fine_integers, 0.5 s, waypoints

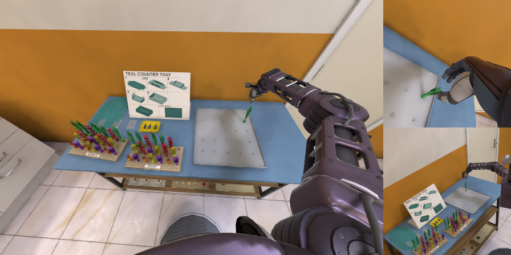R 620 -457 204, 0 1 -100, 89 -46 -1, 28, tips 13 19 104, 20 59 105, 5 60 106, -8 34 55, -18 33 50. Base. Head -12 50. Camera 127 -19 647, 63 -13 -77, -20 -98 0
62048,-45695,20410,-26743,-16277,-17,2772,1295,1915,10439,2007,5938,10547,488,5956,10581,-820,3350,5548,-1812,3300,4957,0,0,0,-2029,8720

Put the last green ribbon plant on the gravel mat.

62754,-48462,17935,-27221,-15701,-20,2793,1308,1962,10480,2012,5984,10555,485,5961,10578,-825,3349,5488,-1795,3300,4960,-2,0,0,-2026,8720
